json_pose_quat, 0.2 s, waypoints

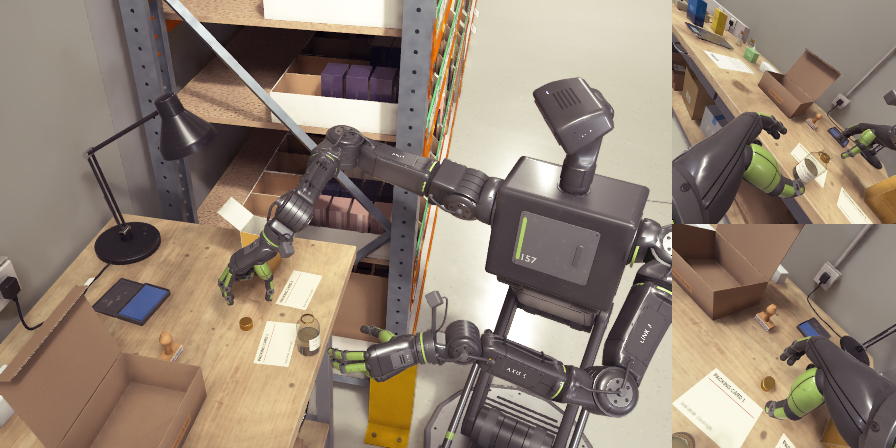R 462 -549 94, 10 5 -99, 57 -82 2, 67, tips 15 6 125, 23 88 126, 6 88 125, -10 40 66, -21 39 59. L 480 -286 106, -21 -91 -35, -98 22 0, 78, tips 15 0 125, 24 -93 126, 6 -93 125, -10 -40 66, -21 -39 60. Camera 1252 143 1045, -69 -41 -59, -51 86 -1
{"right": {"position": [0.462, -0.549, 0.094], "rotation": [0.009, -0.952, -0.301, -0.058], "gripper": 0.067, "thumb": [0.015, 0.006, 0.125], "index": [0.023, 0.088, 0.126], "middle": [0.006, 0.088, 0.125], "ring": [-0.010, 0.040, 0.066], "little": [-0.021, 0.039, 0.059]}, "left": {"position": [0.480, -0.286, 0.106], "rotation": [0.444, 0.514, -0.643, 0.355], "gripper": 0.078, "thumb": [0.015, 0.000, 0.125], "index": [0.024, -0.093, 0.126], "middle": [0.006, -0.093, 0.125], "ring": [-0.010, -0.040, 0.066], "little": [-0.021, -0.039, 0.060]}}

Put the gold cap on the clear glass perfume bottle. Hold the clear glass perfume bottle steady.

{"right": {"position": [0.468, -0.557, 0.066], "rotation": [0.007, -0.944, -0.330, -0.020], "index": [0.023, 0.087, 0.126]}, "left": {"position": [0.473, -0.317, 0.091], "rotation": [0.442, 0.515, -0.644, 0.354], "thumb": [0.015, 0.000, 0.124], "index": [0.023, -0.094, 0.125]}}
